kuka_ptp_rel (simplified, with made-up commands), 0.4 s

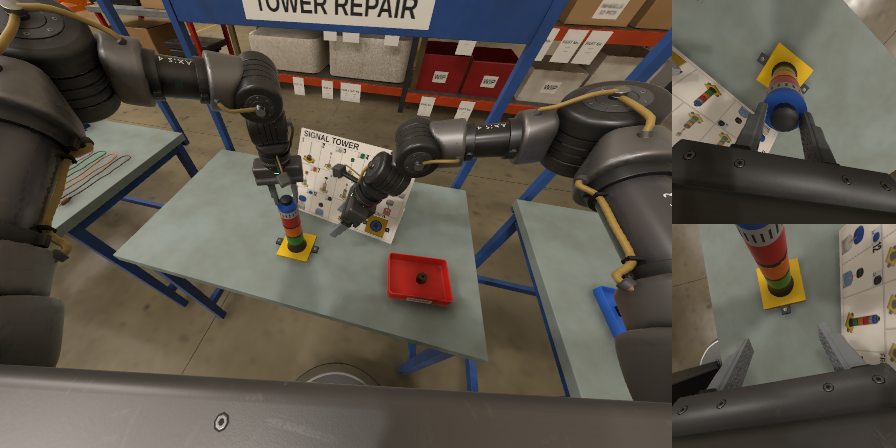R joints 98 17 -108 103 -43 -1 99, 521 15 189, 11 49 -87, 98 -21 0, 80. L joints 111 18 -115 94 -70 18 -5, 553 159 233, 0 0 -100, -18 98 0, 40. Torso joints 776. Base. Camera 126 4 666, 62 3 -78, 5 -100 0

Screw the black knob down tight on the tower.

R: PTP_REL {A1 0.04, A2 -0.04, A3 0.02, A4 -0.04, A5 -0.04, A6 0.06, A7 0.04}
L: PTP_REL {A1 -0.11, A2 0.19, A3 0.32, A4 0.12, A5 -0.26, A6 -0.23, A7 47.77}
